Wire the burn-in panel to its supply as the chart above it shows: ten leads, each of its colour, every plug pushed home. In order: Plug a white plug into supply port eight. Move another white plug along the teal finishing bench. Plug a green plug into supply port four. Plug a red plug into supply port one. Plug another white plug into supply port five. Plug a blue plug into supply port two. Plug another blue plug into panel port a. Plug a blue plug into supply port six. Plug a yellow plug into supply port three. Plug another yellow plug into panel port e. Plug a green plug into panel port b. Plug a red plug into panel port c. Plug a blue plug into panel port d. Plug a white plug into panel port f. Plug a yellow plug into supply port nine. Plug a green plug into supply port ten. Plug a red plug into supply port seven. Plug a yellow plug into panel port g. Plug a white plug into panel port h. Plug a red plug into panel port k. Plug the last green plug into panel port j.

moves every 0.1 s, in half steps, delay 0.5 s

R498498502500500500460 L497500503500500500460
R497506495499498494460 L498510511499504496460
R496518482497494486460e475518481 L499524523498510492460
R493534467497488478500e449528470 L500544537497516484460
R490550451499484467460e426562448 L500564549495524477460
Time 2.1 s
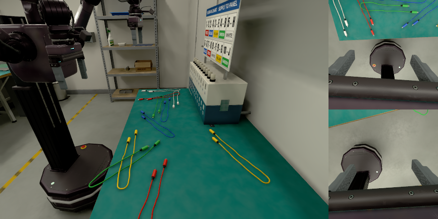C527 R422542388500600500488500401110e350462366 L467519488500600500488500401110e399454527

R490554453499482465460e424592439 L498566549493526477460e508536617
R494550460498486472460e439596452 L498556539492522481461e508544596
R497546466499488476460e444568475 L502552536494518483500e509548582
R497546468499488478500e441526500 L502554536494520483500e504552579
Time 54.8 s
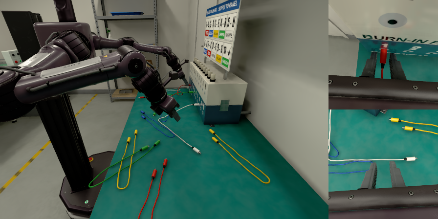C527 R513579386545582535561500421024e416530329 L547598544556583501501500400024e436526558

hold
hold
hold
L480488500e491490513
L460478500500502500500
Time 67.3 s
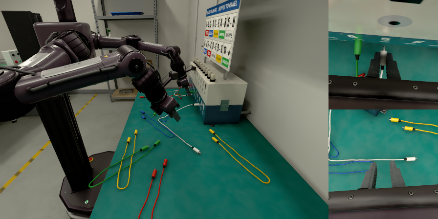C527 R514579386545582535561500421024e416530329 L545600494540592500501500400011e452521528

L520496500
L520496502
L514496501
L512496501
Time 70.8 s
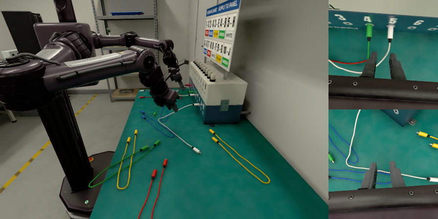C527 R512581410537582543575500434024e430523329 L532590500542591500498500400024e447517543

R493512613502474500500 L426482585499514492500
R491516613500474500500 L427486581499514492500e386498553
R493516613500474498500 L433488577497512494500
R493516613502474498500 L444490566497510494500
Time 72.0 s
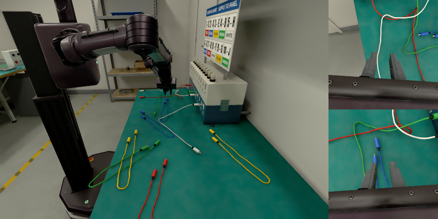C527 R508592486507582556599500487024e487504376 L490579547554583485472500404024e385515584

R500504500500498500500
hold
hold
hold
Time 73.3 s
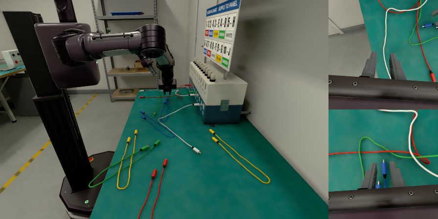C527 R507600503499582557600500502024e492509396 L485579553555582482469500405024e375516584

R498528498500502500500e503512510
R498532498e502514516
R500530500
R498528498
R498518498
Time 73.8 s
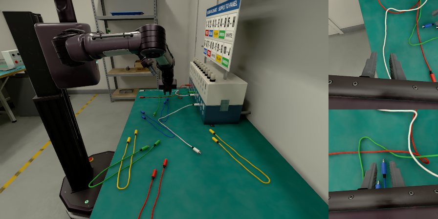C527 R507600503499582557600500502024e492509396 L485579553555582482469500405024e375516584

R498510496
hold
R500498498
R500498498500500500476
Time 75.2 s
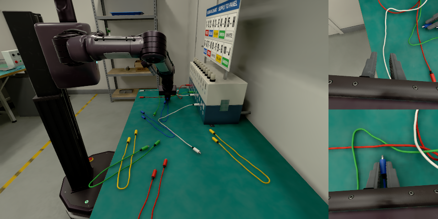C527 R507610503500582557600500501011e493514399 L485579553555582482469500405024e375515584

R511424509500520504500e498466498
R524410520501536506500e497458508
R533406527501548510500e497466514
R533426535503558512500e499480532
R534456539505566512500e501494550
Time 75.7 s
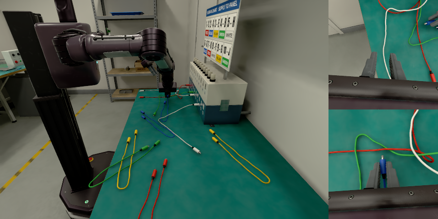C527 R508601503501582557600501497011e492511397 L485579553555582482469500405024e375515584

R532488541507570511500e502514560
R530510543509572511500e498524568
R530520543511572509500e496534581
R530526543513570507500e490538587
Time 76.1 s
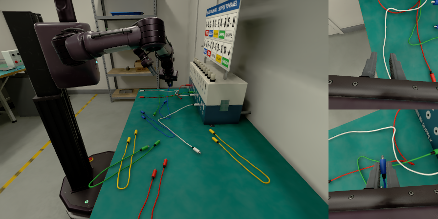C527 R513584508513582556595506469011e492504398 L485579553555582482469500405024e375515584

R530530543515570505500e482550590
R530534541514568503500e472574589
R533538535512560503500e464584584 Le508496501
R539540526508548501500e461574572
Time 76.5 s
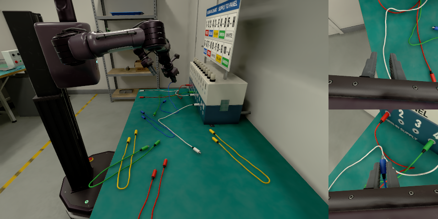C527 R521583518533581548565517426011e492505410 L485579553555582482469500405024e375515584

R545534512506530499500e466554549 L500496498500500500500
R547528504504514500500e478542526
R548522497e484530518
R540518496
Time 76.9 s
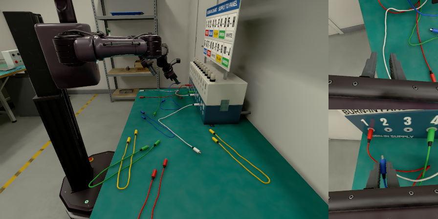C527 R528590528552579534520528406011e488517429 L485579553555582482469500405024e375516584

R522508496
R506500497
hold
hold
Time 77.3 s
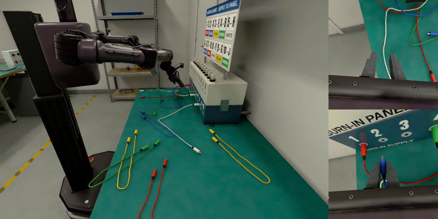C527 R538597532557578526500531405011e482529439 L485579553554582482469500405024e375515584

hold
hold
R504496496
R508496497
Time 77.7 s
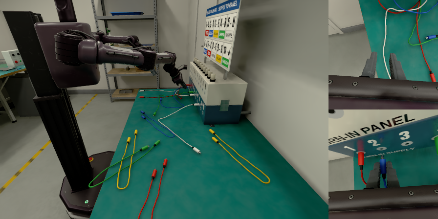C527 R542599531557578526501531405011e480531441 L485579553554582482469500405024e375515584

R512496499500500498500
R514498497
R516498497
R514498497
R516496497
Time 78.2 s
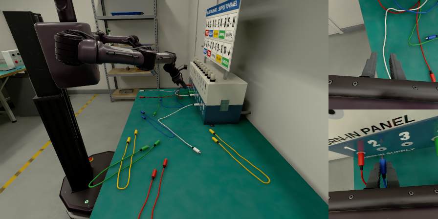C527 R543599531557578526501531405011e480531441 L485579553554582482469500405024e375515584

R520496496
R520496496
R522496496
hold
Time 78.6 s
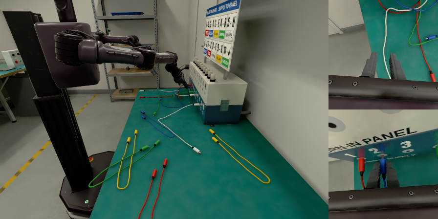C527 R546599532557578526501531405011e479531443 L485579553554582482469500405024e375515584

R512496497
R504498498
R496498496
R494498497
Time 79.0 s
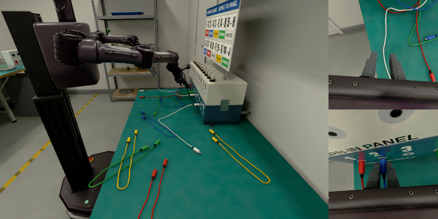C527 R547599532556579526501530405011e478530445 L485579553555582482469500405024e375515584

hold
L496496496
hold
R496498496500500500513
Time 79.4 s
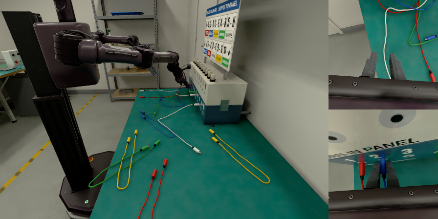C527 R548599532557578525501530405011e478530445 L485579553554582482469500405024e375515584

hold
hold
hold
hold
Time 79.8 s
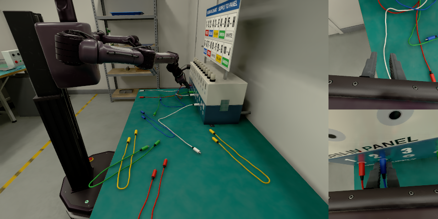C527 R548599532558578526501531405011e479531443 L485579553554582482469500405024e375515584

hold
hold
hold
hold
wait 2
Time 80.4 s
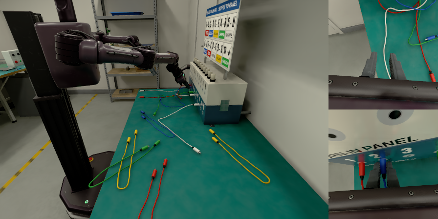C527 R548599532558578526501531405018e479531444 L485579553554582482469500405024e375515584

hold
R495496494
hold
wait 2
R480490496
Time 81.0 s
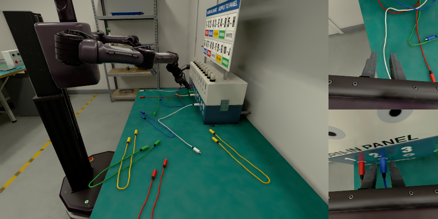C527 R547599532558578526501531405024e479531444 L485579553554582482469500405024e375515584

R461480492
R446472485500496502500
R434470480498488502500
R431474472498470500500
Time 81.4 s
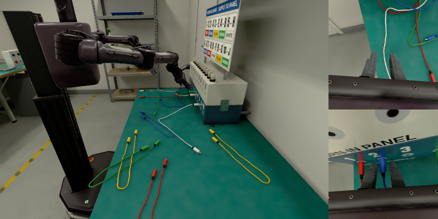C527 R547599531558578526501531405024e479531443 L485579553554582482469500405024e375515584

R435480466496452498500
R440486461496440498500
R442492461496432500500
R442498459494430499500
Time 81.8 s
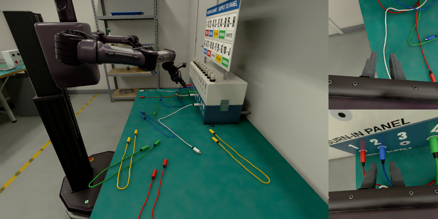C527 R538594530557578527503531405024e483531437 L485579553554582482469500405024e375515584

R444502461496430498500
R444504463496428498500
R444506461496428496500
R444508461498430496500
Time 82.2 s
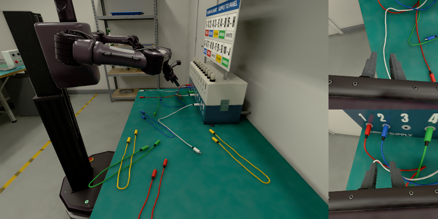C527 R524590523544578544538528412024e489530419 L485579553555582482469500405024e375515584

R444512461500430496500e499488466
R446516461500430496500e500486480
R450518463500434496500e501486492
R463526473500454498500
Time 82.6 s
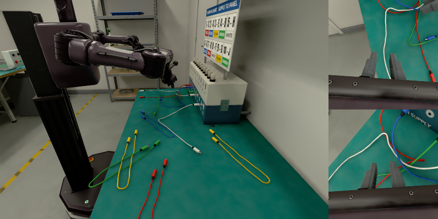C527 R512591514518580558579524443024e491529401 L485579553554582482469500405024e375515584

R480530484500474500500
R489520493500488500500
hold
hold
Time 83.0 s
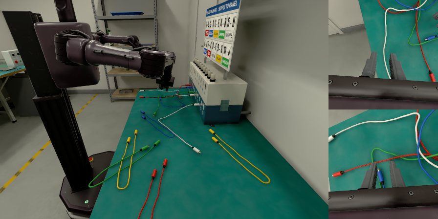C527 R499595505487580558598519496024e491526393 L485579553554582482469500405024e375515584

hold
hold
hold
R500500498
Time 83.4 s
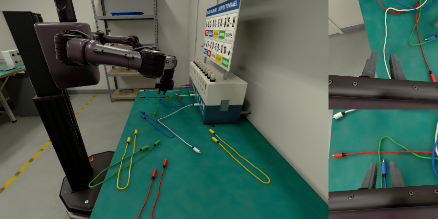C527 R497599504480580556598519508024e491527393 L485579553554582482469500405024e375515584

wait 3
R496512498
R494524499
R494530499
R494530499
R494528497
R494524497
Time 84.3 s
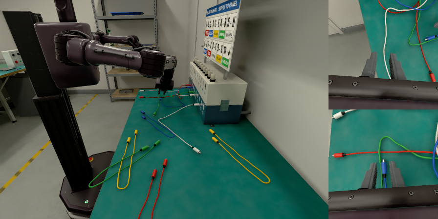C527 R497599504480580556598519508024e491527394 L485579553554582482469500405024e375515584

R496512498
hold
hold
R498500498500498500476
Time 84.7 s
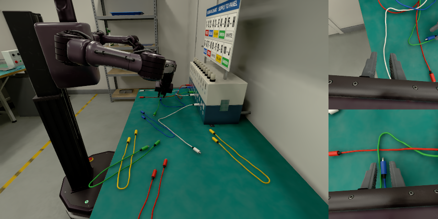C527 R495607504480580556598519508024e491531394 L485579553554582482469500405024e375515584

hold
hold
hold
hold
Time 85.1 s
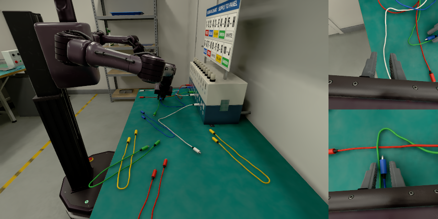C527 R495609504480580556598519508024e490532395 L485579553554582482469500405024e375515584

hold
hold
hold
hold
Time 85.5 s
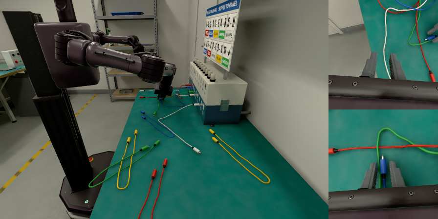C527 R495609504480580556598519509023e490532395 L485579553554582482469500405024e375515584

hold
R504480498500502500500
R508458499
R515440505500508502500
R519430512500516504500e507470505
R528420521499528506500
R537412531501540510500
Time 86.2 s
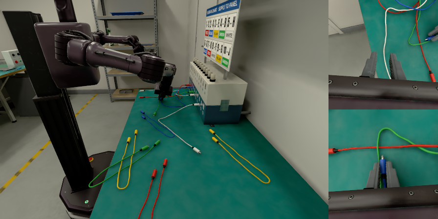C527 R495609504479580556598519509011e490532395 L485579553554582482469500405024e375515584

R542412538503550512500
R542418544503556514500
R543434550505562514500
R541452552507566513500e502494544
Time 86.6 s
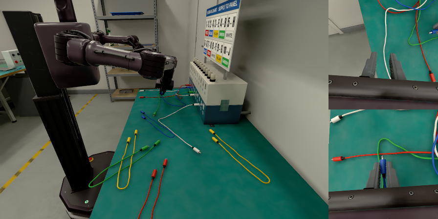C527 R499595506483580558598521499011e492525395 L485579553554582482469500405024e375515584

R539464553511566511500e500498546
R541468554513566509500e497502557
R541474554513566509500e494502567
R541478554515566509500
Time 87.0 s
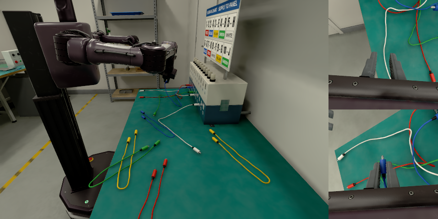C527 R507579514497578562590530467011e492523398 L485579553554582482469500405024e375515584

R541482554515566507500
R541486550515566505500
R542494542514556501500e469526581
R545504532510542499500e470538565
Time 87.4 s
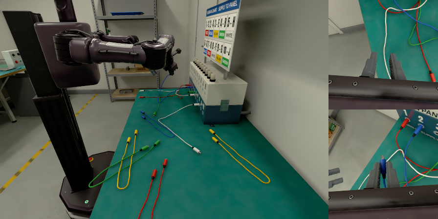C527 R518570528524574562556542428011e492522412 L485579553554582482469500405024e375515584

R550514515506524499500e478530540
R549518503e486524519
R546520496502502500500e491512513
R536518495
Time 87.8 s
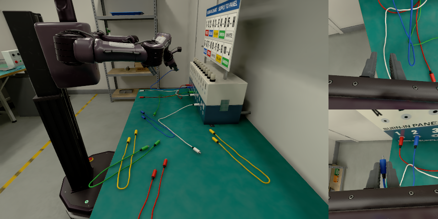C527 R526566539547571553518551416011e489523426 L485579553554582482469500405024e375515584

R520508498500500498500
hold
R498496496
hold
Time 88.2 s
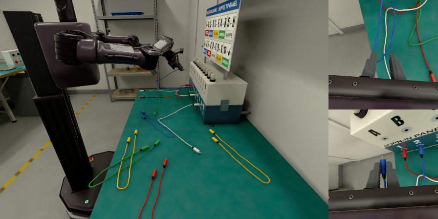C527 R537569544557568546501556417011e484529435 L485579553555582482469500405024e375515584

hold
hold
R502498498
R508498497
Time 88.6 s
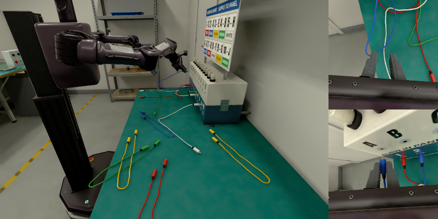C527 R542571544557568546501556417011e483529436 L485579553554582482469500405024e375515584

R512496497
R514496497
R514496499
R516498497
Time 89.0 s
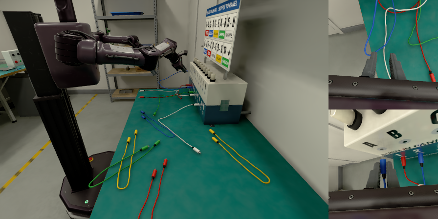C527 R542571544557568546501556417011e484529436 L485579553554582482469500405024e375515584

R514496497
R518496496
R520496498
R520496498
